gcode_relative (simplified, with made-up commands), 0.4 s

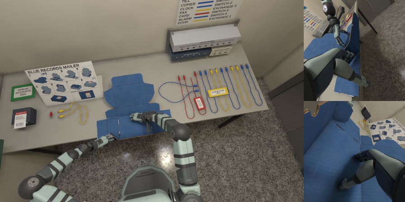R 558 -36 863, 3 3 -100, 44 90 4, 81, tips 13 -11 103, 18 89 104, 4 90 106, -10 90 102. L 438 190 887, 4 -7 -100, -47 88 -8, 81, tips 13 10 103, 18 -88 105, 3 -89 105, -10 -90 102. Base. Camera 234 -78 2084, 35 -6 -94, -19 -98 0

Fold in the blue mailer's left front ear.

T1 G91 G1 X0.0 Y-0.7 Z0.5 A0.0 B0.0 C0.0 S73.1
T1 M100 (thumb) 0.0 2.0 0.2
T2 G91 G1 X25.2 Y-42.2 Z2.0
